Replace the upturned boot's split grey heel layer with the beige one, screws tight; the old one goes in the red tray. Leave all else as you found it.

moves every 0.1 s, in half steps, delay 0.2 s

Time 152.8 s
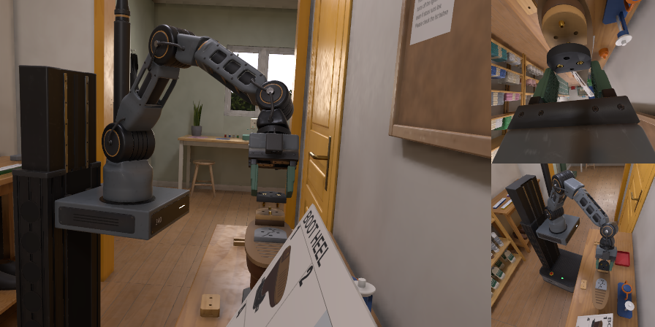C508 R510539436499586449600500497055e448463508

hold
hold
R500504500
R502510501
R502514501
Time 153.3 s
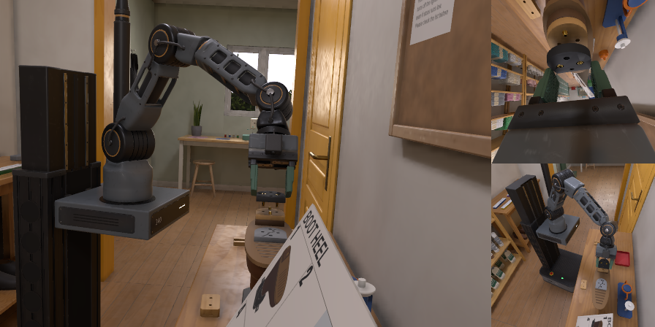C508 R509539438499586449600500497055e447463509

R500512500
R498512499
R498512499
R500512500
R500512500
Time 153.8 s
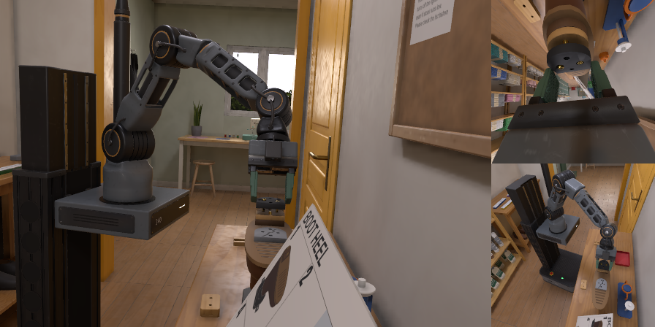C508 R509543438498586450600500497055e448464508

R500512500
R500510500
R500508500
hold
hold
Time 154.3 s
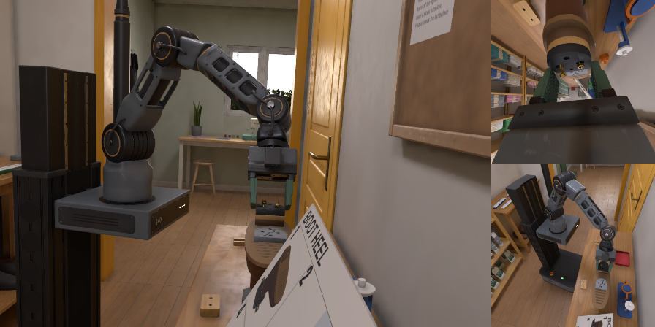C508 R509545438499586449600500497055e449464507

R500504500500500500517
hold
hold
hold
hold
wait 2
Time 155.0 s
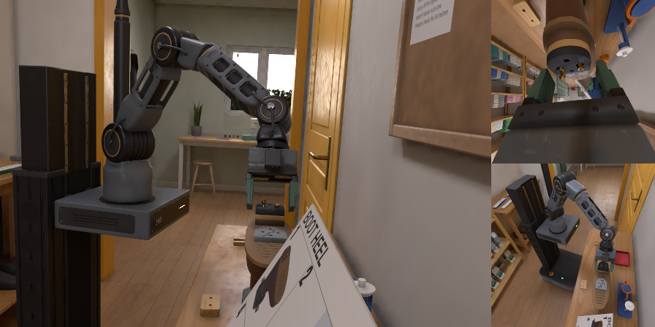C508 R509546438498586450600500497072e449465507

hold
R502476501501506496474
R501456502506514487500
R501462504517534472500
R501476504527554458500
R503482505532564455500
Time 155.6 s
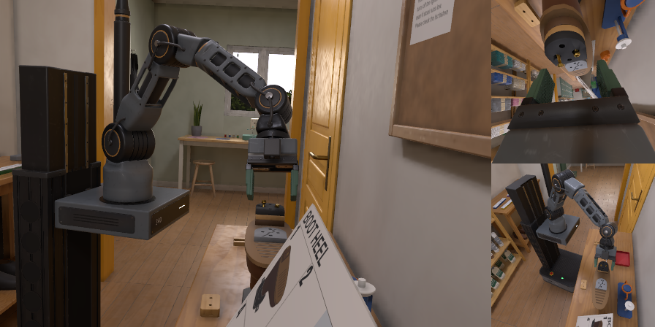C508 R510540438501588453599492488072e448463508

R502484509533566458500
R502490513536570461500
R499500516540570464500
R499508518542568469500
R499512518543566473500
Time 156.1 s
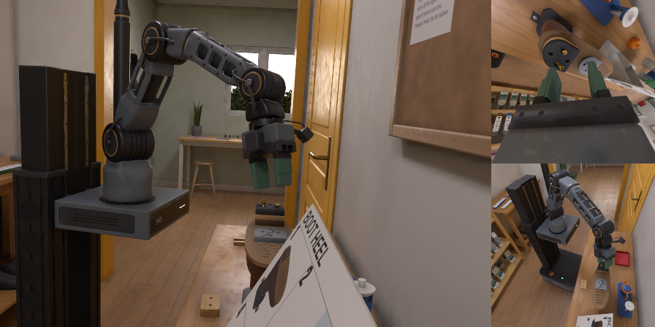C508 R510536441516596478562473427046e443462506

R499518516542562479500
R499522512537550486500
R500522506523528494500
R501520502
R499514502500500500500
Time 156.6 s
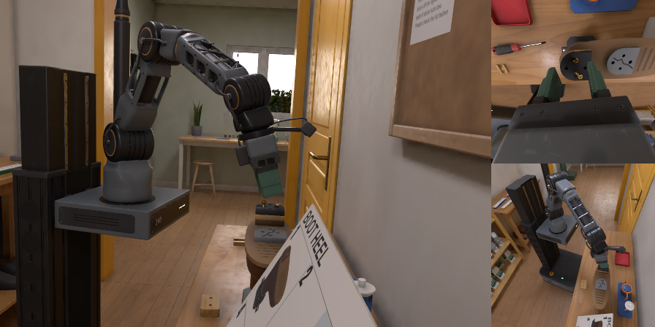C508 R510541445529596502508499400046e442463503

hold
hold
hold
R500500500500500500467
hold
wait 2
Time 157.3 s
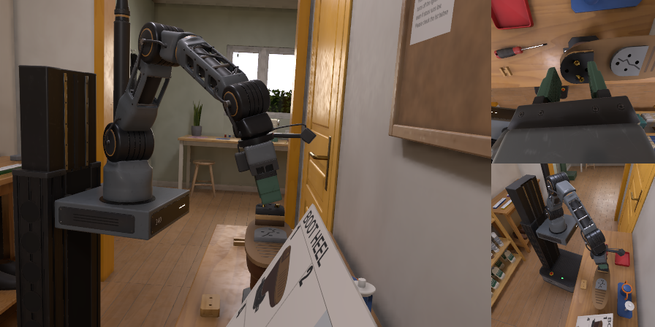C508 R510543445529596502507500400046e442463502

hold
hold
hold
hold
hold
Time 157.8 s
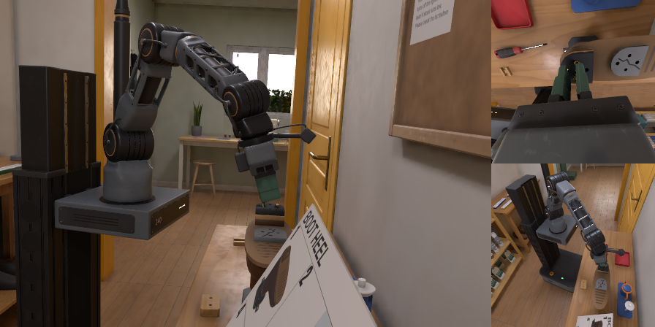C508 R510543445529596502507500400013e442463502

hold
R500500500500500500517
hold
hold
hold
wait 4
